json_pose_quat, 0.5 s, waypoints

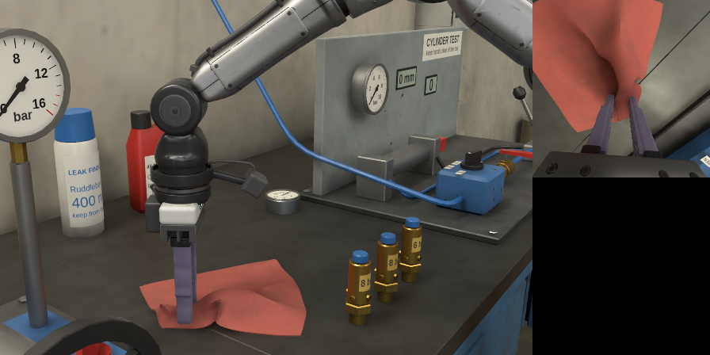R 416 297 15, 1 0 -100, -59 81 -1, 22. Camera -49 746 361, 59 -76 -28, -79 -61 0
{"arm": {"position": [0.416, 0.297, 0.015], "rotation": [0.005, -0.309, 0.951, -0.002], "gripper": 0.022}}

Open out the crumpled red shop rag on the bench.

{"arm": {"position": [0.407, 0.308, 0.012], "rotation": [0.002, -0.309, 0.951, 0.000], "gripper": 0.054}}
